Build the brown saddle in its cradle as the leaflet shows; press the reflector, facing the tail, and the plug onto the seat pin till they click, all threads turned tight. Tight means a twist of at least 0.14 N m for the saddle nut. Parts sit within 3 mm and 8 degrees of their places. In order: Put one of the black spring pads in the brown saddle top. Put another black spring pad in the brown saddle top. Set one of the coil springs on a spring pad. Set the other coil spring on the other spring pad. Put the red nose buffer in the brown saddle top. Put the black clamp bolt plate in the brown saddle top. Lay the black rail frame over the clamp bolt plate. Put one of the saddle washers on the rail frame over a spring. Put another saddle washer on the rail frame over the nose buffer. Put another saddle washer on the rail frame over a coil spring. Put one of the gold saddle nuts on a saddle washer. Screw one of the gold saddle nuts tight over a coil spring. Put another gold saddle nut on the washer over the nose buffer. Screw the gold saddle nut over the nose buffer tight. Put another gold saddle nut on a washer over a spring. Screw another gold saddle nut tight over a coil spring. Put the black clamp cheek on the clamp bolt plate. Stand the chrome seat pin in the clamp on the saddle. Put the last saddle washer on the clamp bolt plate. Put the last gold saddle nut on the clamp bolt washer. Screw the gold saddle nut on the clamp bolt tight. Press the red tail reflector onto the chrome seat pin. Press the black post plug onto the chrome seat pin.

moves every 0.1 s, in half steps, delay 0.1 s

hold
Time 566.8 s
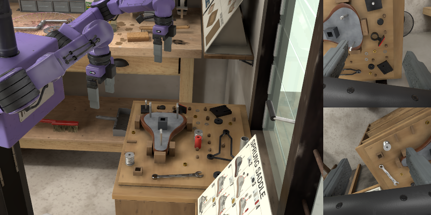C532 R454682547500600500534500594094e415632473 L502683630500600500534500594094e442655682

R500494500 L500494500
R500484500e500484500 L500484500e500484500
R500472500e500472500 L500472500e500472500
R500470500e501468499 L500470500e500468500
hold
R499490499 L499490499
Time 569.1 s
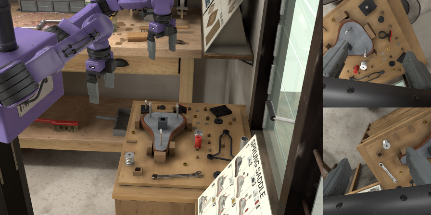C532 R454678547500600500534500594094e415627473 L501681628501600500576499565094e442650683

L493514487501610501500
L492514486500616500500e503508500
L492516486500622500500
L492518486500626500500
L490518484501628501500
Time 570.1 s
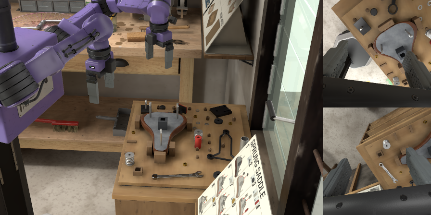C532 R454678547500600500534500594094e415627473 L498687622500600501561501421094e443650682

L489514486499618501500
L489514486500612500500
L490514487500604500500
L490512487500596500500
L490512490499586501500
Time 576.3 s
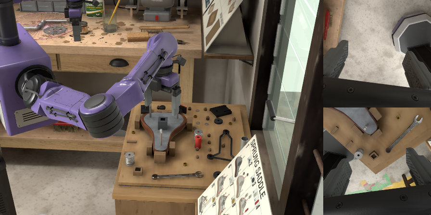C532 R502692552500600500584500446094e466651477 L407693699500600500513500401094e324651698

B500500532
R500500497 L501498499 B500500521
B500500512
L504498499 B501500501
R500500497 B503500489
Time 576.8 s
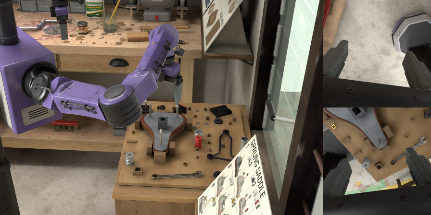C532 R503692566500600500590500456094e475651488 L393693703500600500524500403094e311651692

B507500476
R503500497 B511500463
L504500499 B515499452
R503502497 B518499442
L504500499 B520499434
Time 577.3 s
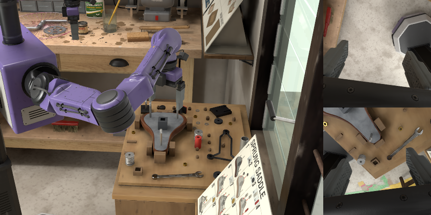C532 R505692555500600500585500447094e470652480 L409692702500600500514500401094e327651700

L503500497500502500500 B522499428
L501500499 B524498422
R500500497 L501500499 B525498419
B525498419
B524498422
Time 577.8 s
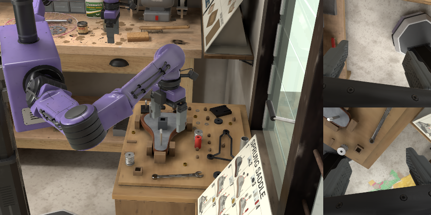C532 R506692525500600500568500427094e453652462 L453693692500600500487500401094e373651712

B523498424
B522498429
B520499437
B517499446
R500498503 B514499456
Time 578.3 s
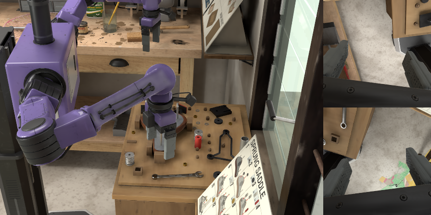C532 R500693496500600500546500411094e431652450 L493693671500600500461500408094e420650712

B511499466
L496498501 B507500479
R500500503 L497500503 B503500491
L496500504500498500500
hold
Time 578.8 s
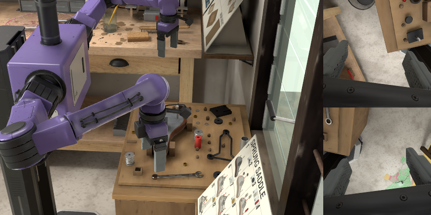C532 R495693485500600500536500407094e422652446 L507693660500600500451500413094e439651708

hold
hold
hold
L519514482500504500497
L538530464500508500491
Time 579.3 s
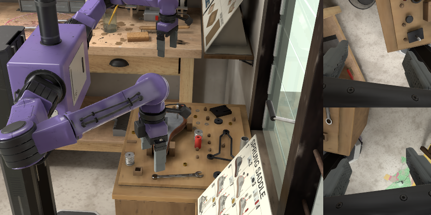C532 R495693486500600500536500407094e422652447 L507693660500600500452500412094e439651708

L561550442500512500500
L578564425500516500495
L588572416499518499500
L591574413499518499495
L593576412497518497500
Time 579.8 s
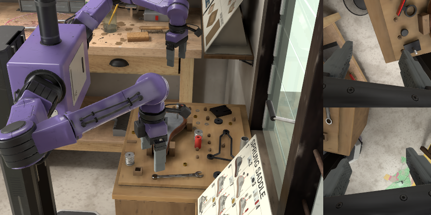C532 R495693486500600500536500407094e422652447 L517701650499600501446500416080e452643701

L593576412497518497494
L591576410497518497500
L591576410499518499495
L591576410499518499500
L593576409499518499495
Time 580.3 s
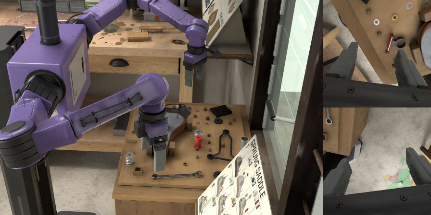C532 R495693486500600500536500407094e422652447 L535716634499600501436500423064e472642685

L593576412497518497500
L591574413497518497497
L580564424499516496500
L564552436500514497500
L541534459
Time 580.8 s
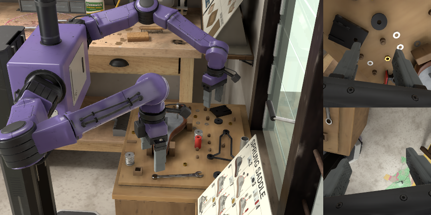C532 R495693486500600500536500407094e422652447 L553730617499600500428499431056e487652663

hold
L509508492
hold
L503500500
hold
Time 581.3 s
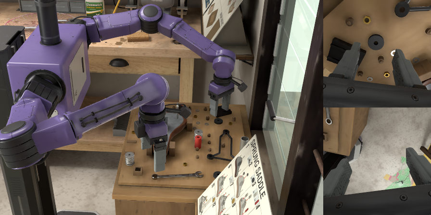C532 R495693486500600500536500407094e422652447 L558734612500600501425500434056e490656656

hold
L500520503499500499493
L498538504497502500490
L500552506
L500550503
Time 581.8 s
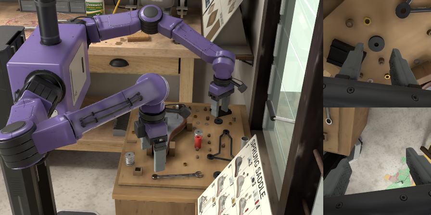C532 R495693486500600500536500407094e422652447 L558736612500600500425500434046e490657656

L501542501
L500532500
L500520500
hold
hold
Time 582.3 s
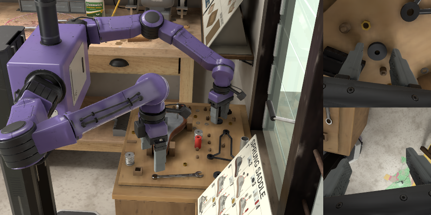C532 R495693486500600500536500407094e422652447 L558744612500600499424499435046e491662655

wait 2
L499500501
L499502501
L499504501
L500506500
L500508500
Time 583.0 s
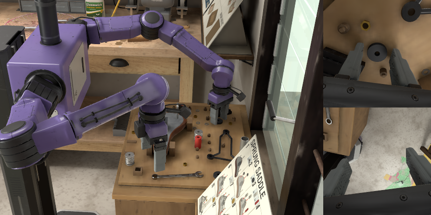C532 R495693486500600500536500407094e422652447 L558745613500600499424500435046e491662655

hold
L500506500
L500506500
L500508500
L500508500
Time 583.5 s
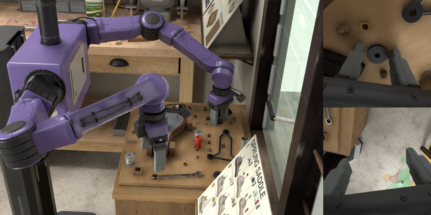C532 R495693486500600500536500407094e422652447 L558747613500600499424499435046e491663655

L500508500
hold
L500500500
hold
hold
hold
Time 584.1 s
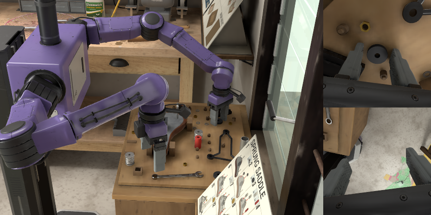C532 R495693486500600500536500407094e422652447 L558747613500600500424500434046e491663655

hold
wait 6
L500500500500500500478
hold
hold
hold
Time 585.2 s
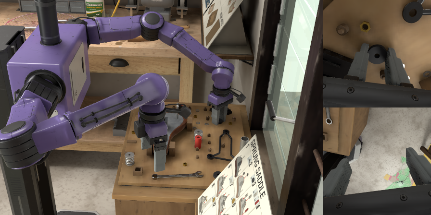C532 R495693486500600500536500407094e422652447 L558747613500600499424500434031e491663655

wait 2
L500480500
L497456500
L489430500
L475412497
L449406493
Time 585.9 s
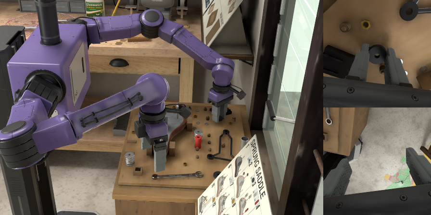C532 R495693486500600500536500407094e422652447 L558742612500600499424500434029e491660656

L427406490
L408410488
L396416486
L389426485501498501500
L382436483
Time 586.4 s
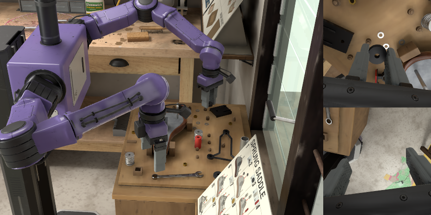C532 R495693486500600500536500407094e422652447 L545724611501600499424500434029e485647666

L376452483
L374464484
L387476486
L408484488
L439490491
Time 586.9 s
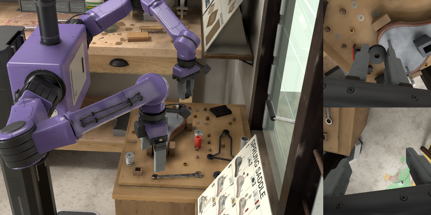C532 R495693486500600500536500407094e422652447 L522714607501600500425501434029e477639676

hold
hold
hold
hold
L507512490
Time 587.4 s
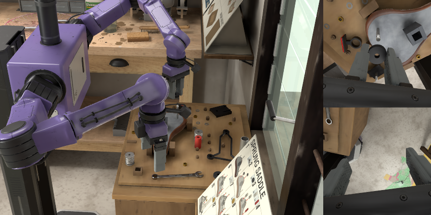C532 R495693486500600500536500407094e422652447 L514713606500600500425500434029e475638678

L516524482
L517534481
L514536486
L507536493500502500500
L501538499
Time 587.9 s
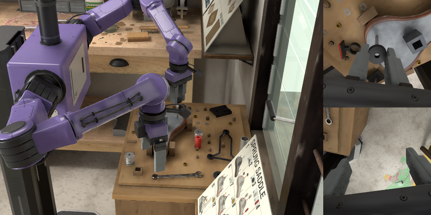C532 R495693486500600500536500407094e422652447 L516718604500600500425500434029e478640675

L499548501
L500562500
L500574500
L500576500
L500564500
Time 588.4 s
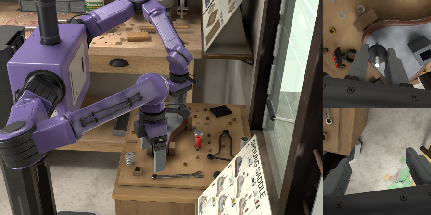C532 R495693486500600500536500407094e422652447 L517729604500600500425500434031e481644674

L499548501
L499528501
hold
L500506500
L500502500
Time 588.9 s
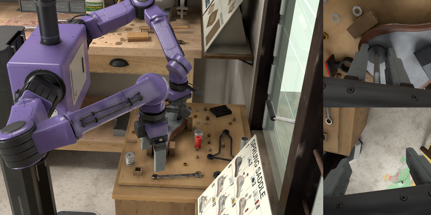C532 R495693486500600500536500407094e422652447 L516736604500600500424500434031e482648673

hold
hold
L500500500500500500513
hold
hold
hold
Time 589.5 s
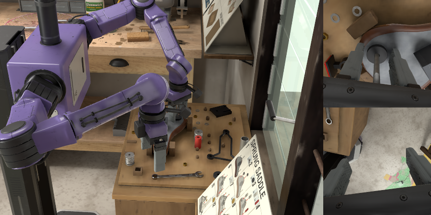C532 R495693486500600500536500407094e422652447 L516737604500600500424500434045e483648673

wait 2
R521502519500492500496 L500472500
R544504538500486500490 L500444500
R572506561500476500500 L500414500
R590506577500470500494 L500402506500498500500
R601508589500466500500 L495398527500496500500
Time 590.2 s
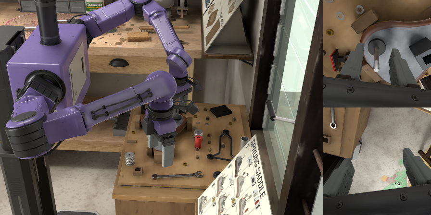C532 R502693491500600500544500410078e428646449 L517728604500600500425500434045e481645673

R605510593501466499494 L490398554500490500500
R607510594501464499500 L485402586500484500500
R608510596501464499494 L481408607500480500500
R608510596501464499500 L477416621501478501500
R608510596503464497494 L476422628501478501500
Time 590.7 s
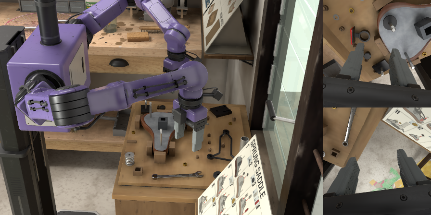C532 R523695508499600499563500422066e450636463 L514709616501600500430501428045e471638684

R610514595503464497500 L474434635500476503500
R605522590502464496496 L474444641501476501500
R596544583500468497500 L473456645501474501500
R580572573500472497500 L473466645501474501500
R555600549 L474476630501476501500
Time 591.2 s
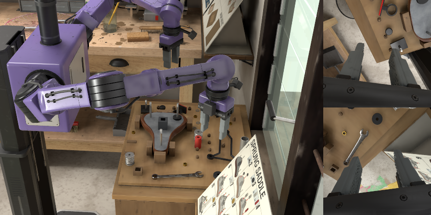C532 R543699525499600500579500439056e469637482 L510697643501600500443500418045e451641701

R532618528501488499500 L479484606501482501500
R515614510 L487492568503488503500
R506596500 L492496535
R501564499
hold
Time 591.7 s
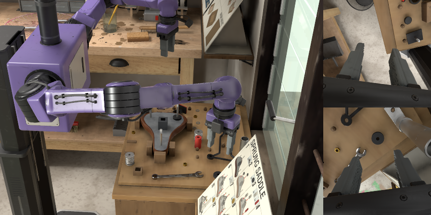C532 R548719530499600500583501444056e477647490 L507694659500600500451500413045e439650708

R499514501
hold
hold
hold
R501522499500500500497
R503544500500500500494
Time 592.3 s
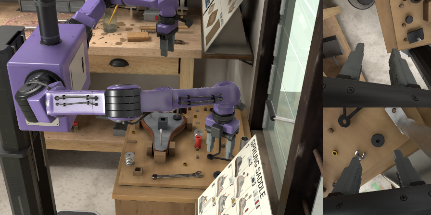C532 R548722531500600500583500445056e477649489 L507694660500600500452500412045e439650708

R503566500
R503576500500500500497
R504578502
R504576502
R501566501
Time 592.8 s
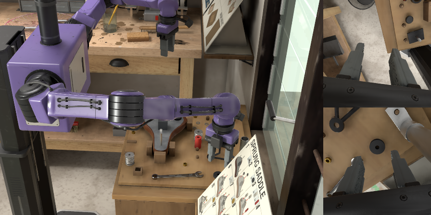C532 R549733531500600500583500445047e479655490 L507694660500600500452500412045e439650708

R500554500
R500542500
R500532500
R500520500
R500512500
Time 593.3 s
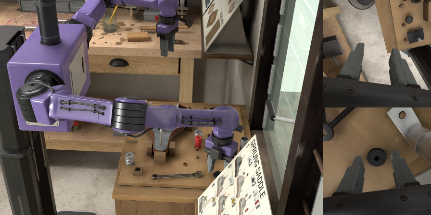C532 R549744531500600500583500444047e480661492 L507694660500600500452500412045e439650708

hold
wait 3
R500502500
hold
R500504500
R500506500
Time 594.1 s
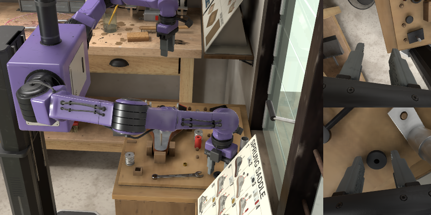C532 R549746531500600500583500445047e480662492 L507694660500600500452500412045e439650708

R500506500
R500508500
hold
R500506500
R500508500
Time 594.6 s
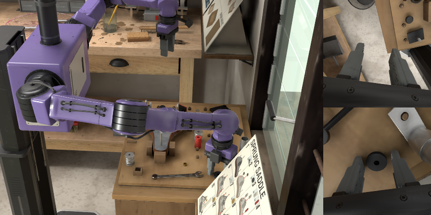C532 R549747531500600500583500445047e480663492 L507694660500600500452500412045e439650708

R500510500
R500500500
hold
hold
hold
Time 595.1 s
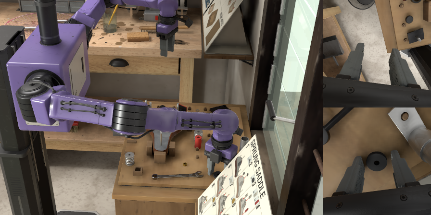C532 R549747531500600500583500445047e480663492 L506694660500600500452500412045e439650708

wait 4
R499500499
hold
hold
hold
R500500500500500500477
hold
hold
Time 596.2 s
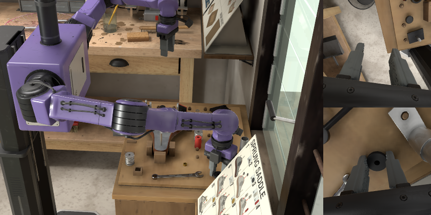C532 R549747531500600500583500445030e480663492 L507694660500600500452500412045e439650708

hold
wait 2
R499476501
R499450501
R500416500
R496394504
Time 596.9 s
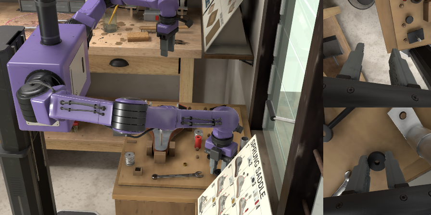C532 R549743531500600500583500445029e480661492 L507694660500600500452500412045e439650708

R481386521
R461392543
R439416572
R421442592
R410466605
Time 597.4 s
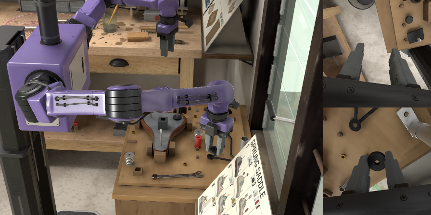C532 R543723538500600500583500444029e477650489 L507694660500600500452500412045e439650708

R405478610500500500500
R403484612
R403486612
R404486614
R404486614
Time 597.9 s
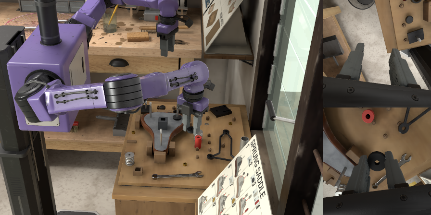C532 R525719559501600500583499444029e477644492 L507694660500600500452500412045e439650708

R404486614
R403486612
R404486611
R404486611
R404486611
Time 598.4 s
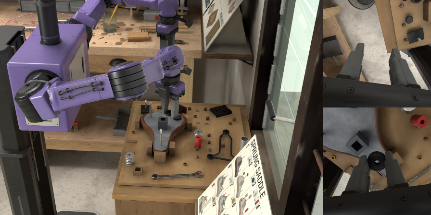C532 R507716581501600500583499444029e479641503 L507694660500600500452500412045e439650708

R405486610
R416486597
R432490579
R456494550
R475496526
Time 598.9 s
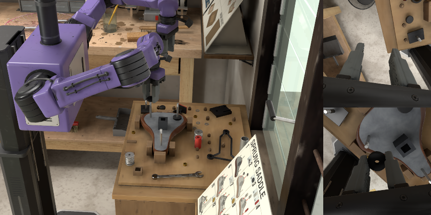C532 R490714600501600500583499445029e480640518 L507694660500600500452500412045e439650708

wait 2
R500500500
hold
R501502501
R508512509
R515524516
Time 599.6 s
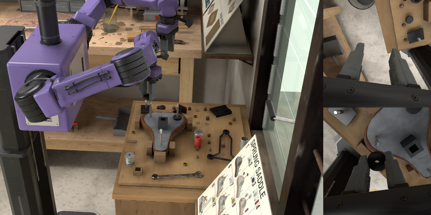C532 R488713603500600500583500445029e480640521 L507694660500600500452500412045e439650708

R517532517
R511534514
R506534506
R501538501
R500550500
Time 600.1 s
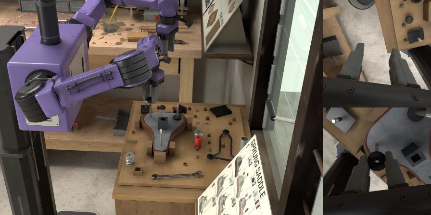C532 R491718605500600500583500444029e481643524 L507694660500600500452500412045e439650708

R500566500
R500590497
R503580500
R501562499
R500546500
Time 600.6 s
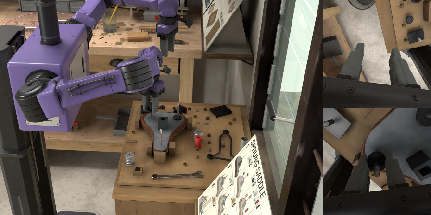C532 R491731605500600500583500445029e482649526 L507694660500600500452500412045e439650708

R500528500
hold
R500506500
hold
hold
